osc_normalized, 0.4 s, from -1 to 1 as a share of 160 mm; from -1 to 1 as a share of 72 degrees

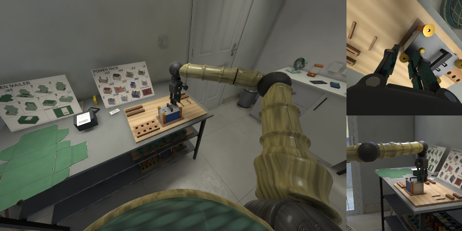R 797 -234 126, 0 1 -100, -55 83 0, 33. Camera 131 -24 618, 71 -21 -67, -28 -96 0

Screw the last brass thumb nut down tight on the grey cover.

[0.005, 0.000, 0.004, 0.000, 0.000, 0.000, 1.00]
